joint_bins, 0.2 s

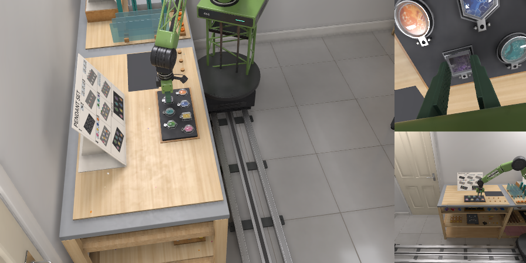R joints -3 47 87 0 46 64, 955 43 32, 0 0 -100, 88 48 0, 30. Torso joints 603. Base. Camera 2161 704 1359, -61 -26 -75, -37 93 -3

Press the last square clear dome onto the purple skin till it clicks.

128 130 128 128 126 128 56 128 128 128 128
